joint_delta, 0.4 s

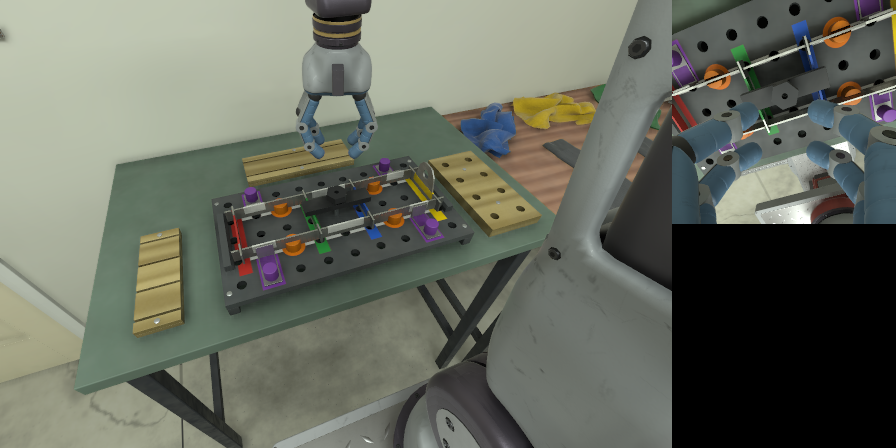R joints -1 5 117 0 58 110, 715 10 174, 1 0 -100, -32 -95 0, 37, tips 18 -27 146, 18 26 147, -18 26 146, -18 -27 146. Torso joints 373. Camera 300 163 461, 64 -23 -73, -34 -94 0

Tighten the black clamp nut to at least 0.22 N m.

R500497493500512500501t500500500i500500500m500500500r500499500
